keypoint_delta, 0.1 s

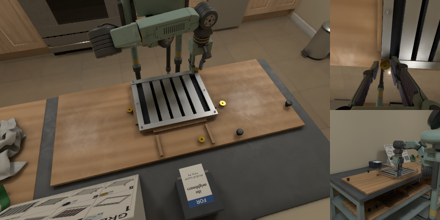R 139 608 637, 0 100 0, -96 1 -28, 32. Base. Camera 1556, -1 84 55, 100 1 0

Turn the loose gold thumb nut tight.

R500499499505501502496501500 B500500500
